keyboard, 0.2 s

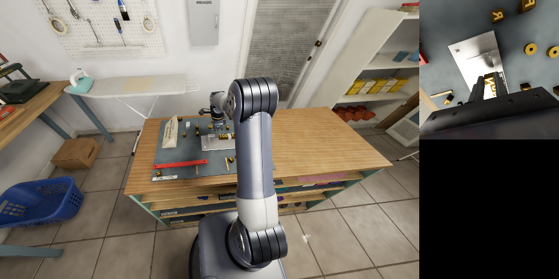R 40 585 564, 0 100 0, -9 0 100, 23. Base. Head -6 49. Camera 655, 0 75 66, 100 0 0

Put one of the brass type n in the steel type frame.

> d1 f3 x12
